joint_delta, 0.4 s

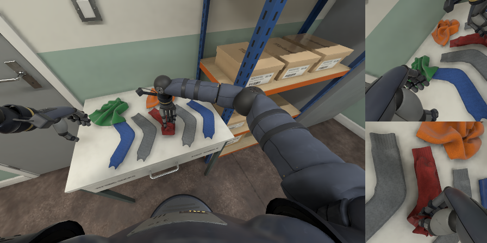R joints 79 7 -88 73 -102 87 -109, 507 49 852, -58 3 -81, 81 -6 -58, 0, tips 15 39 125, 22 52 126, 3 49 125, -13 47 121, -27 49 110. L joints 4 63 20 137 68 -93 26, 400 336 993, 0 0 -100, -99 15 0, 50, tips 15 -14 125, 21 -79 126, 3 -79 125, -13 -80 122, -28 -82 109. Torso joints 652. Base. Head -5 52. Camera 125 -6 1357, 61 -5 -79, -9 -100 0

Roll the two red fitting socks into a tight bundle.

R483453512345548510389500t505539479i497477489m501491495r500500500l500500500 L499500501500500500499499t500501500i500500500m500500500l500500500 B500500500 E500500
